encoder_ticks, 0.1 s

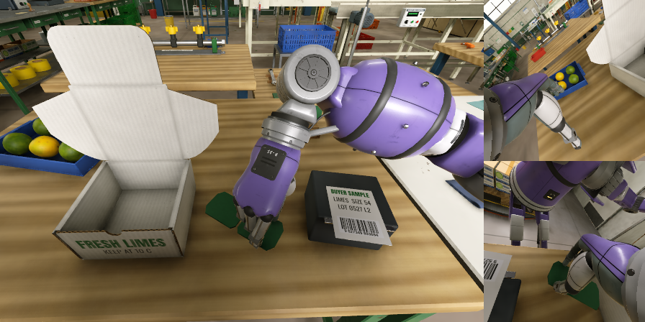R joints 109 45 -64 115 119 -91 -64, 378 -90 62, -1 1 -100, -71 70 2, 25, tips 16 16 124, 15 70 125, 6 44 65, -10 42 58. L joints 127 85 -62 103 94 -81 5, 489 402 193, 0 0 -100, -97 26 0, 96, tips 15 12 123, 21 -106 124, 4 -106 125, -13 -107 122. Torso joints 267. Base. Head -12 41. Camera 209 -18 357, 74 -16 -66, -21 -98 0
3283,2562,1316,3351,3402,1009,1320,25,16,16,124,15,70,125,6,44,65,-10,42,58,3491,3018,1345,3224,3118,1124,2100,96,15,12,123,21,-106,124,4,-106,125,-13,-107,122,267,0,0,2048,1912,2514

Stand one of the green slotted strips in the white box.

3317,2552,1340,3342,3440,983,1349,10,16,21,123,15,65,124,6,44,65,-10,42,58,3491,3018,1345,3224,3119,1124,2100,96,15,12,123,21,-106,124,4,-106,125,-13,-107,122,267,0,0,2048,1913,2514
